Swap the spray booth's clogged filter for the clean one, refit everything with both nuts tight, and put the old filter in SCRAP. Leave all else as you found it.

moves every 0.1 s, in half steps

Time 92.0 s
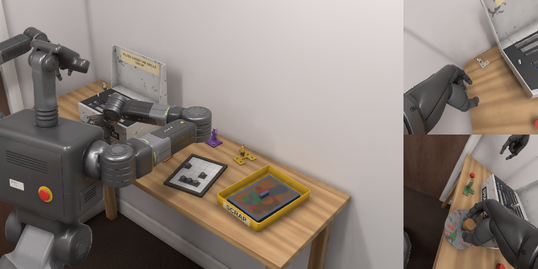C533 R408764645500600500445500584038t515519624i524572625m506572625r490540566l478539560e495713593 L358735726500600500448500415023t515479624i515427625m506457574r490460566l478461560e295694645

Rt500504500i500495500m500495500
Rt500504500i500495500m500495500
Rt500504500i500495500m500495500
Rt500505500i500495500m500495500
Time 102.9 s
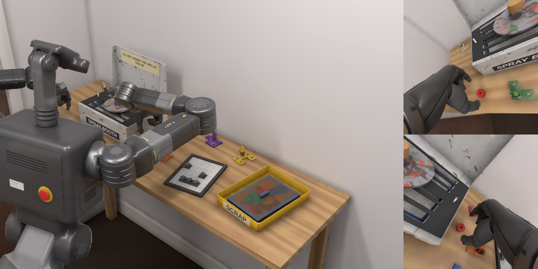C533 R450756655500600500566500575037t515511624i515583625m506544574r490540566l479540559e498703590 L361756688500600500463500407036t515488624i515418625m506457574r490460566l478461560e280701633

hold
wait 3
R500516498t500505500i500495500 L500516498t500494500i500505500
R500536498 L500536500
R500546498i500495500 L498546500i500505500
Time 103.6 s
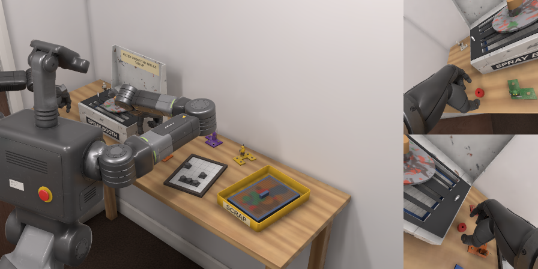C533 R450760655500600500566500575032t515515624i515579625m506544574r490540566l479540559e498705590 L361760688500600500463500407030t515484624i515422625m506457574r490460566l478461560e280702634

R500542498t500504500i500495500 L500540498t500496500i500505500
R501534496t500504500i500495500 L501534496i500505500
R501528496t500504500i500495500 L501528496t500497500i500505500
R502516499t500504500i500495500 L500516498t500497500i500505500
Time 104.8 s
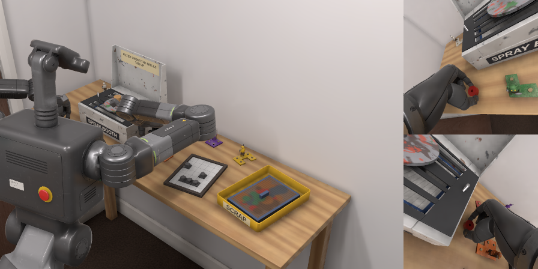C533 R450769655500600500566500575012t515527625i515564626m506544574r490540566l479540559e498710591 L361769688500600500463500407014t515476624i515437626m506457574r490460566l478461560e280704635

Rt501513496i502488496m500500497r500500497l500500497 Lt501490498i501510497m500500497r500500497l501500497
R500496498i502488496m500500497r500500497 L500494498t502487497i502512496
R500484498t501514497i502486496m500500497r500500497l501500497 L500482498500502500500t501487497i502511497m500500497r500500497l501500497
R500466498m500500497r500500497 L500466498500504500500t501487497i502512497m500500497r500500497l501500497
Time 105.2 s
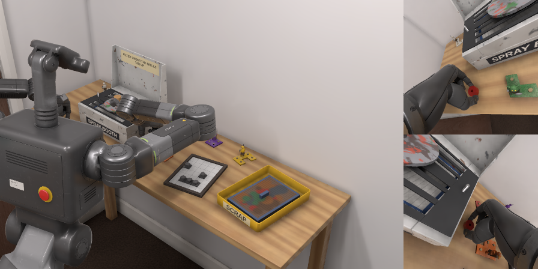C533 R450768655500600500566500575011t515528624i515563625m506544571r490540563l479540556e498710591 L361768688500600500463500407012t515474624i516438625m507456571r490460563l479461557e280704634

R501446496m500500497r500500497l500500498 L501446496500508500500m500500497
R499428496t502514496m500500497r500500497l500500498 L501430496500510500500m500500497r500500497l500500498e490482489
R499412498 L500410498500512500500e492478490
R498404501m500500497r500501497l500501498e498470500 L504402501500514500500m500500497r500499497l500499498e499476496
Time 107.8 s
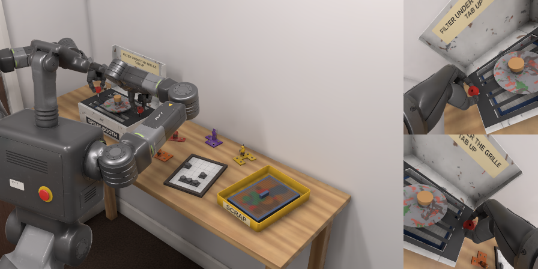C533 R440742670500600500566500575011t516528624i515564626m507545562r490543556l478542551e485696600 L394742712500600500434500425013t515474624i516438626m507455563r490457556l478458551e310691653

R502502500 L502500500
R500500502 L500498502t502487497
R496498499 L496500499
L497500497
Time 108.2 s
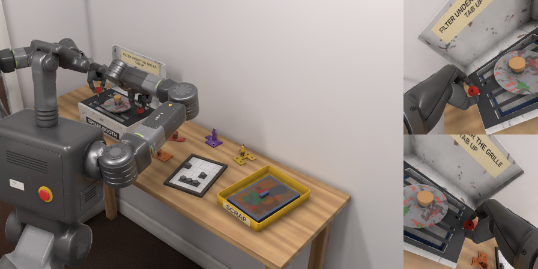C533 R440743671500600500566500575011t516528624i515563626m507545562r490543556l478542551e484696600 L394742712500600500434500425012t516474624i516438626m507455563r490457556l478458551e311692653

R498498493 L498500493
R502498492 L500498492
R505500495 L503496495
R505502497 L505498497
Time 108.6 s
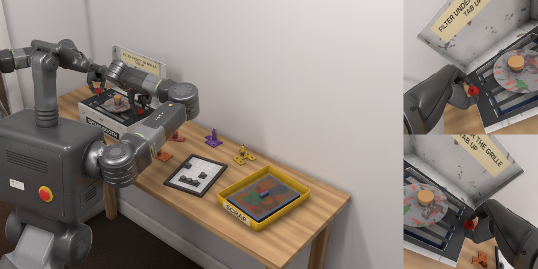C533 R440743670500600500566500575011t516528624i515564626m507545562r490543556l478542551e485696600 L394743712500600500434500425012t516474624i516438626m507455563r490457556l478458551e310692653

R502504499 L502502499
R500506498 L500506498
R500508498 L500510498
R500508498 L500510498
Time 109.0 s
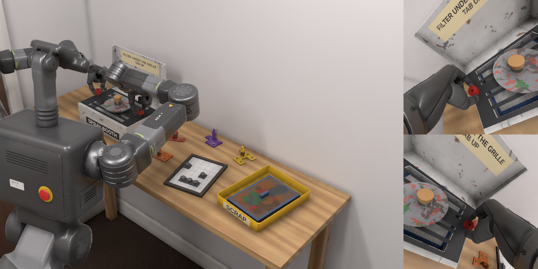C533 R440744670500600500566500575011t516528624i515564626m507545562r490543556l478542551e485697600 L394744712500600500434500425012t516474624i516438626m507455563r490457556l478458551e310692653

R500508498 L501508496
R500506498 L501504496
Rt500513497
hold
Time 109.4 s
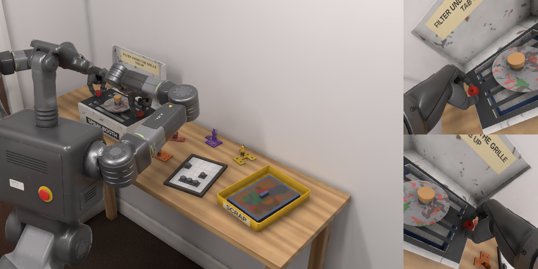C533 R440746671500600500566500575012t515527625i515563626m507545562r490543556l478542551e485698600 L394746712500600500434500425012t516474624i515438626m507455563r490457556l478458551e310693653

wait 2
R501500496t500511497i501490497 L503500497t501491498i501509497
Rt500504499i500497499 Lt500497499i500503499
Rt500499500i500501500 Lt500501500i500499500
Rt500498500i500501500 Li500499500
R500498498t500498500i500501500 L500498498t501501500i500498500
Rt500498500i500502500 L500496498t501502500i500498500
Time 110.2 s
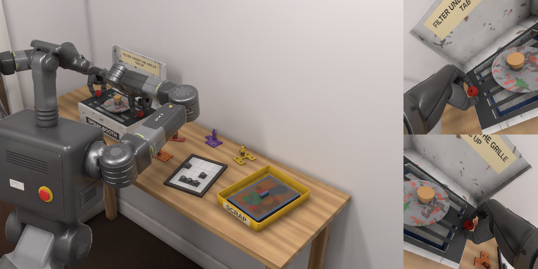C533 R440746671500600500566500575015t515525625i515566626m507545562r490543556l478542551e485698600 L394746712500600499434500425016t515476624i515436626m507455563r490457556l478458551e310693653

Rt500495500i500506500m500500502r500499501l500499501 Lt501506500i500493500m500500502r500501502l500501501
R497496495t500494500i500508500m500499506r500499502l500499504 L497496495t500507500i500491500m500501505r500503503
R483496487t500496500m500498507r500498506l500499503 L480494489t499504500m500500506r500502506l500501504
R472494479t500499500m500499507r500499504l501499506 L469494478t499500500m499500506r500501504
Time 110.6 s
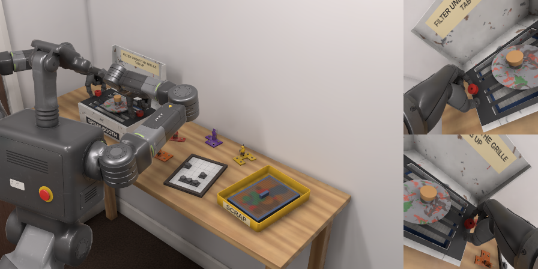C533 R438746669500600500566500575024t515520625i515574626m507543569r490541560l478540555e484698601 L391746711500600500434500425026t515482624i515427626m507456569r490460560l478460554e309693652

R492494465m500500506r500497504l501499504 L490494465t500497500m499500505r500500503l501501506e478490488
R522496464i501497500r500498503l501499504 L524498463t500498500m500501504r500500502
R541498500i500491499r500499503 L544498499i501509499r500500502l501501504
R538498545i500490499 L541498543i501510499m500500502r500500502
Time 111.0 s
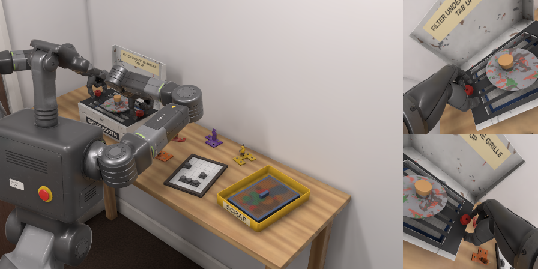C533 R441746666500600500566500575024t515520625i515575626m507543574r490539564l479539559e488697598 L395746707500600500434500425024t515480624i515425626m506457573r490460563l479461559e309692652

R510498565i500496499 L508498564i500503499r500500502l500500501
R476500547i500501500r500501501 L473502549i500499500r500500502
R457500497 L452500500502500500500t496494500
R461500451t506510499r500501501 L458500454t493490499e444496477
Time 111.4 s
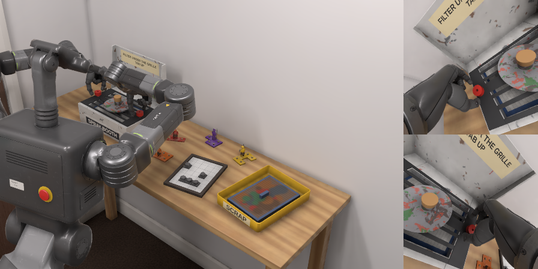C533 R437746673500600500566500575024t515519625i515573625m507543574r490540565l479539560e481698602 L391746714500600499434499425025t516481625i515427625m506456574r490460566l479461560e311694653

R493498432t502504499 L493496430e463486482
R528494445t500501500 L528492445t500499500
R547498495i499493499 L549496494
R541496543t499499500i500491499 L543496542i502510499
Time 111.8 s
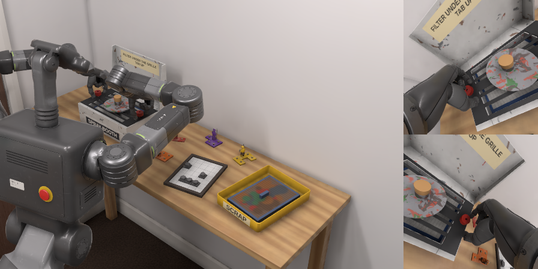C533 R443746668500600501566500575023t516521624i515574625m507543574r490540566l479539560e488697598 L396745709500600500434500425023t515479624i515426625m506456574r490460566l479461560e309692652

R506498564i500497500 L506500564i500504500
R473500549i500500501 L473502549i499501500
R455498499i500501500 L452500500
R460500453t506509500 L458502456t492490499i500499500e444496477
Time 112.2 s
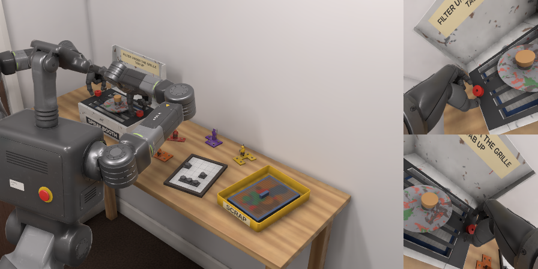C533 R439746674500600500566500575026t513517624i515573626m507543574r490540566l479539560e482698602 L392746715500600499434499425026t517483625i515427625m506456574r490460566l479461560e311694653

R493498432 L493498432e461490482
R528494445t501501500 L528492445t500499500e500490498
R549498494t500499500 L547494493t501501500e536494513
R541498543t499499500i499491499 L543494542i501510499e558502523
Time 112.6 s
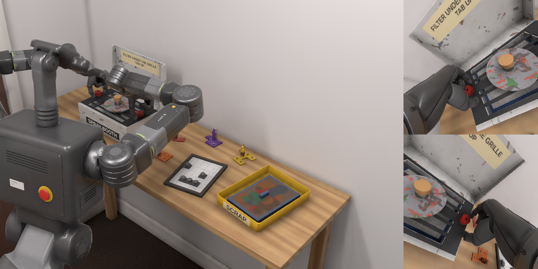C533 R443746668500600501566500575023t516521624i515574625m507543574r490540566l479539560e488697598 L396745709500600500434500425024t515479624i515425625m506456574r490460566l479461560e309692652

R508498564i500497500 L506498564i500504500e539508516
R471500548 L473504549i500501500
R455498499t505505500i500501500 L452502500t496494500
R460500453t507509500 L458502454t493489499i500499500
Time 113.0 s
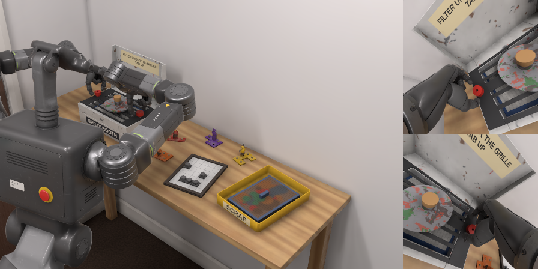C533 R437746673500600500566500575024t514519624i515573625m507543574r490540566l479539560e482698602 L391746714500600499434499425025t515481625i515427625m506456574r490460566l479461560e311693653

R495498433 L493496432t498495499
R528494445t500501500 L528492445t500499500
R547498495i499493500 L549496494i501506500
R540496545t499499500i500491500 L543496542i502510500e560500524
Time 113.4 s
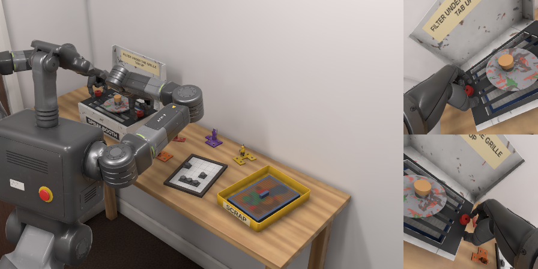C533 R443746667500600501566500575023t515521624i515574625m507543574r490540566l479539560e488697598 L396746709500600500434500425023t515479624i515426626m506456574r490460566l479461560e309693652

R508500566i500497500 L506498564t500501500i500503500e543504517
R473500549 L473502551e507508504
R455500499t505506500i500501500e473506518 L452500500e464506489
R460500453t507510500e502504500 L456502454t493489499e442500477
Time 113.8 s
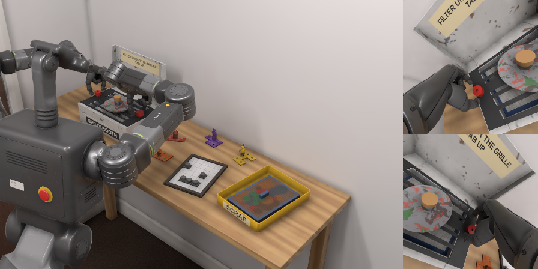C533 R437746673500600500566500575024t514519624i515573625m507543574r490540566l479539560e482698602 L391746714500600499434500425025t515482624i515427626m506456574r490460566l479461560e311693653

R493498432t503504500e529502483 L493498432t498495500
R528494445t500501500 L528492445t500499500
R547496495t499499500i499493499 L549494494
R541496543i500491499 L543494540t501501500i502510499
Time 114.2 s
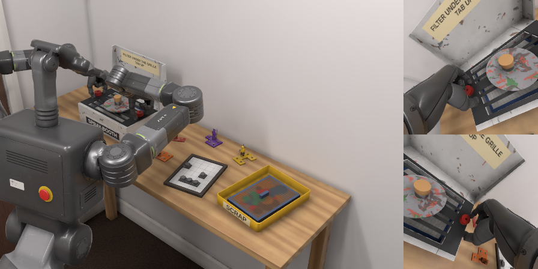C533 R443746668500600501566500575023t515521624i515574625m507543574r490540566l479539560e488698598 L396746709500600500434500425023t514479624i515426626m506456574r490460566l479461560e309692652

R506498566i500497500 L506498564i501503499
R473502549i500499500 L473502549
R455500499i500501500 L452502500i500499500
R460500453t507510500 L458502456t493490499e444496477
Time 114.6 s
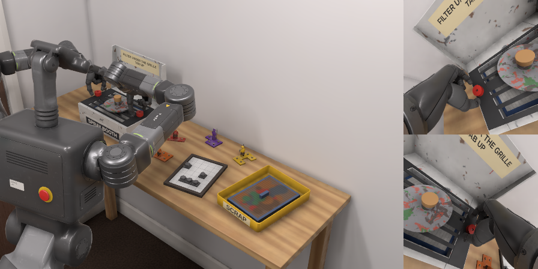C533 R437747673500600500566500575024t514519624i515573625m507543574r490540566l479539560e482698602 L391747714500600499434499425025t516481625i515427625m506456574r490460566l479461560e311694653

R493496432t503504500 L495498433e463488482
R528494445t500501500 L529492443t500499500
R549498496i499493499 L549494494
R541496543t499499500i500491499 L541494543i501509500
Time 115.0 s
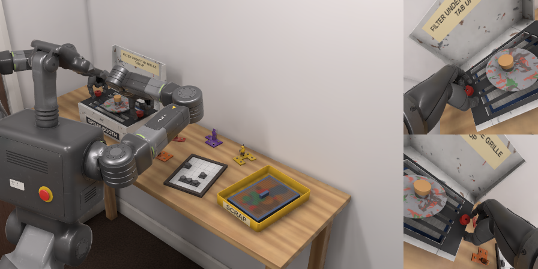C533 R443746668500600501566500575023t515521624i515574625m507543574r490540566l479539560e488698598 L396745709500600500434500425023t515479624i515426625m506456574r490460566l479461560e309692652

R506498564i500497500 L506500564t500501500i500503500
R471500548i500500501 L471504548i500501500
R455500499t505506500i500501500 L452502500t495494499e464500487
R460500453t507509500 L456502456t492490499
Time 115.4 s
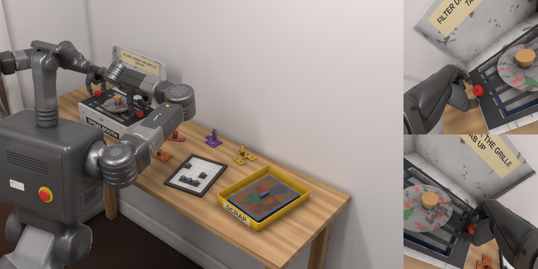C533 R437747673500600500566500575024t514519625i515573625m507543574r490540566l479539560e482698602 L391747714500600499434500425025t515481624i515427625m506456574r490460566l479461560e311694653

R495496433t502504500 L495496433t498495500
R528494445t500501500 L529492443t500499500
R549498496t499499500i499493500 L549494494t501501500
R541496543i499491500 L543494542i502510499
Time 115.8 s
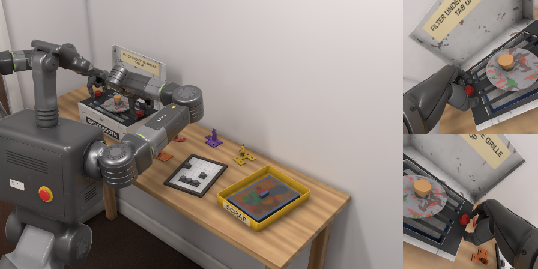C533 R441746666500600501566500575023t515521625i515575625m507543574r490540566l479539560e488698598 L395746708500600500434500425024t514479624i515425625m506456574r490460566l479461560e309692652

R506498564i500497500 L506500564i500503500
R475500551 L475504551e509508504
R471500507t505505500i500501500 L469502509i500499501e483498494
R489502468t507510500 L485502471t493489499
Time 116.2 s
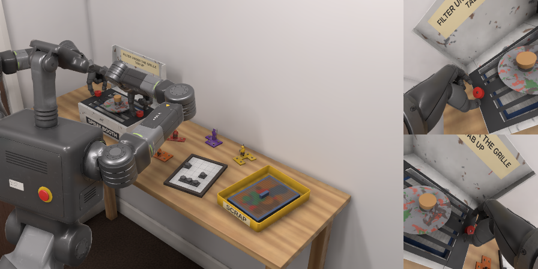C533 R439746674500600500566500575025t514518625i515573625m507543574r490540566l479539560e482698602 L393746715500600499434500425026t516482624i515426626m506456574r490460566l479461560e312693654

R502500461 L502500461t497492500
Rt500502500 Lt500498500i500500499
Rt499499500 Lt501501500
hold
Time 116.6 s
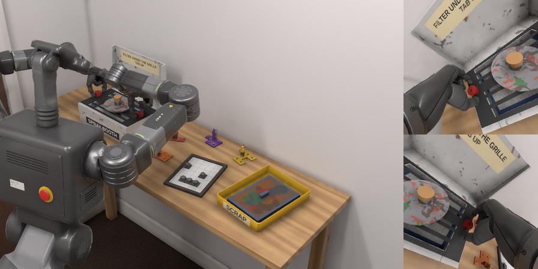C533 R440746670500600500566500575023t515521625i515573626m507543574r490540566l479539560e485698600 L393746711500600500434500425022t515479624i516427625m506456574r490460566l479461560e310693653

hold
hold
R485498488 L485496488
R474498479 L472496479
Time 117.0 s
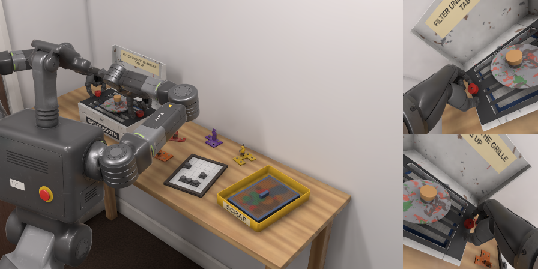C533 R439746670500600500567500575023t515520625i515573626m507543574r490540566l479539560e484698600 L392746711500600500434500425023t515479624i516426625m506456574r490460566l479461560e308693652

R492498467 L492496467
R522498464 L523498465i500504500
R541498500i501491499 L543498501i501509500
R538496545i501491499 L540496545i501510500e560500524
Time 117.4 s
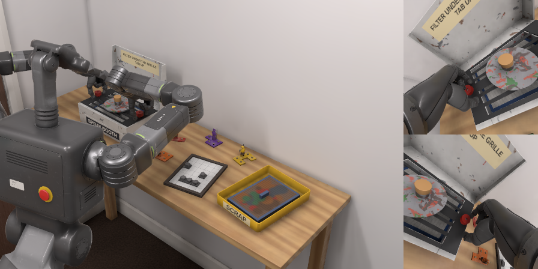C533 R442746668500600500566500575023t515520625i515573625m507543574r490540566l479539560e488697598 L396746709500600500434500425023t515479624i515426625m506456574r490460566l479461560e309693652

R508498564i500497500 L508498564i500504500e543504517
R475502549i500501500 L474500547i499500500
R457500499t505505500 L455500499t495494500
R461500451t506509500 L458500454t493490500
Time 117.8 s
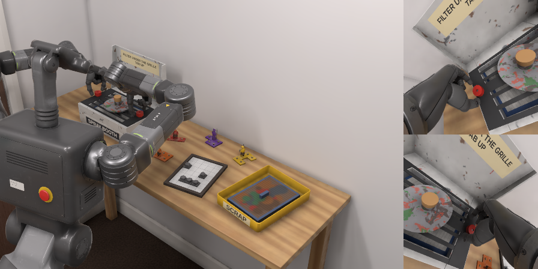C533 R437747673500600500566500575025t515519625i515573625m507543574r490540566l479539560e482698602 L391747714500600499434499425024t515481625i515428625m506456574r490460566l479461560e311694653

R493496430 L493496432i500499500
R528494445t500501500e539506475 L528492445t500499500
R549498496i499493500 L550496492t501501500
R541498543i499491500 L543496540i502510499e560500524
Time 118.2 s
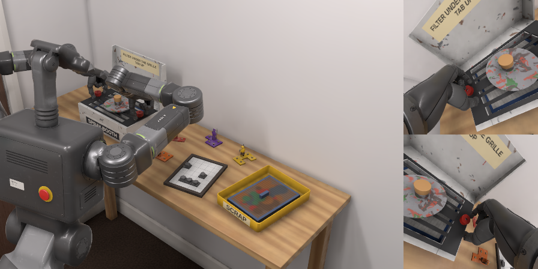C533 R443746668500600501566500575023t515521625i515574626m507543574r490540566l479539560e488698598 L396746709500600500434500425023t515479625i515425626m506456574r490460566l479461560e309693652

R506498564 L506500564i501504500e541506517
R471500550i500500499 L473500551i500501500e507508504
R455498499i500501500 L452500500i500499500e466506489
R460498453t507509500i500501500 L456500456t492490499e442498477
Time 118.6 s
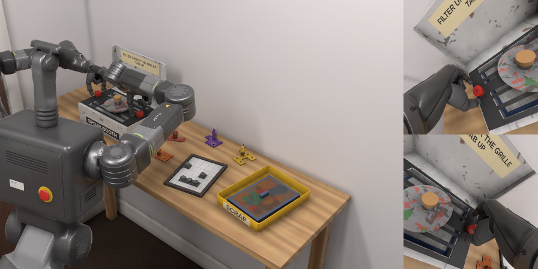C533 R437746673500600500566500575024t514519625i515573625m507543574r490540566l479539560e482699602 L391747714500600499434499425025t516481625i515427625m506456574r490460566l479461560e311693653

R493498432t502504499 L493500432t497495499
R528494445t500501500 L528492445t500499500
R549498494t499499500 L550494492i501506500
R541498543i500490499 L543494542t501501500i501510500
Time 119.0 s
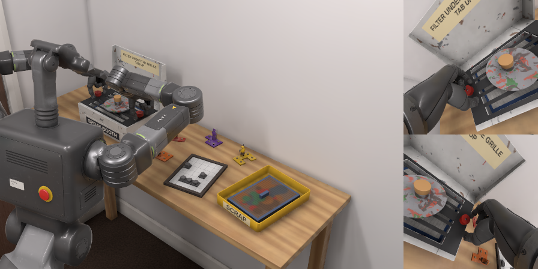C533 R441746666500600501566500575024t515521624i515575626m507543574r490540566l479539560e488698598 L395746708500600500434500425024t515479625i515424626m506456574r490460566l479461560e309692652

R506500566i500497500 L506498564i500503500
R473500551 L473502551
R455498499t505506500i500501500 L452500500i500499500e464500487
R461500451t507510500 L458502454t492490499e446492478
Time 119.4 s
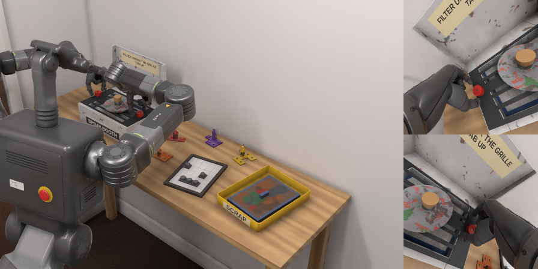C533 R437747673500600500566500575024t514519625i515573625m507543574r490540566l479539560e482698602 L391747714500600499434500425025t516481624i515427626m506456574r490460566l479461560e311694653

R495496433t503504500 L495498433t498495500
R530494446t500501500 L528494445t500499500
R549496496t499499500 L547494493i501506499
R539496543i499491499 L541494541i502509499
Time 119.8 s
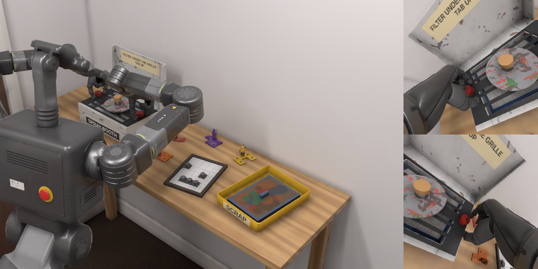C533 R443746668500600501566500575023t515521625i515574625m507543574r490540566l479539560e488698598 L396746709500600500434500425023t515479624i515426625m506456574r490460566l479461560e309692652

R506500564i500497500 L506498564i500503500
R473500549i500499500 L473502551
R455498499i500501500 L454500501i499500500e464502487
R460500453t507510500 L458502454t493490499e444496477
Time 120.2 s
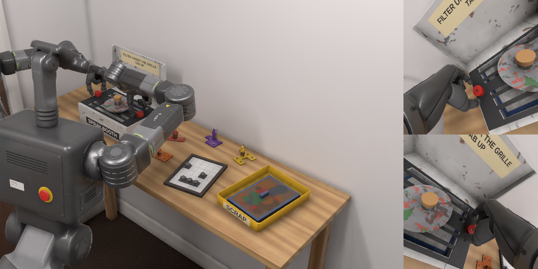C533 R437746673500600500566500575024t514519625i515573625m507543574r490540566l479539560e482698602 L391747714500600499434499425025t516481625i515427625m506456574r490460566l479461560e311694653

R493498432t503504499 L493498430e459492481
R528494445t500501500 L526494445t500499500e499492498
R547498495t499499500 L549494494i502506500e541496517
R541498543i500491499 L543496542t501501500i503510499e560500524
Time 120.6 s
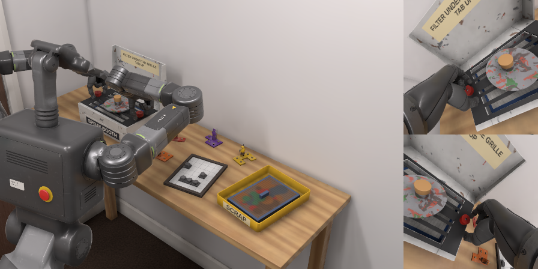C533 R443746667500600500566500575023t515521624i515574625m507543574r490540566l479539560e488698598 L396746709500600500434500425023t515479624i515426626m506456574r490460566l479461560e309692652

R508498564i500497500 L506500566i501504500
R473498549 L473500551i500501500
R455498499t505506500i500501500 L452500500i499499500
R460498453t507510500 L456500454t492489499
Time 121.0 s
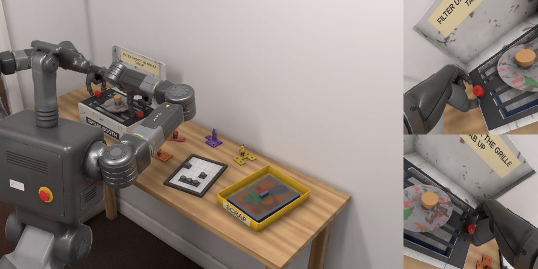C533 R437746673500600500566500575024t514519625i515573625m507543574r490540566l479539560e482698602 L391747714500600499434500425025t516482624i515427625m506456574r490460566l479461560e311694653

R493498432 L493496432t497495500
R528496445t500501500 L528492445t500499500
R547498495t499499500i499493500 L549496494e538492514
R541496543i500491500 L543496542i502510500e560500524
